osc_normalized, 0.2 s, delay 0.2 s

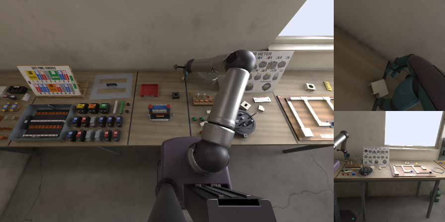R 722 1 899, 0 0 -100, 100 -6 0, 54, tips 15 12 124, 24 81 125, 6 81 125, -10 40 66, -21 39 59. Base. Head 0 63. Camera 7 153 1658, 45 0 -89, 0 -100 0

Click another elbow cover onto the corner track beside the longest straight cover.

[0.000, 0.005, -0.083, 0.000, 0.000, 0.000, 0.06, 0.002, 0.028, 0.001, 0.000, -0.032, 0.000, -0.004, -0.032, 0.001, 0.000, 0.000, 0.000, 0.000, 0.000, 0.000, 0.000, 0.000, 0.000, 0.000, 0.000]
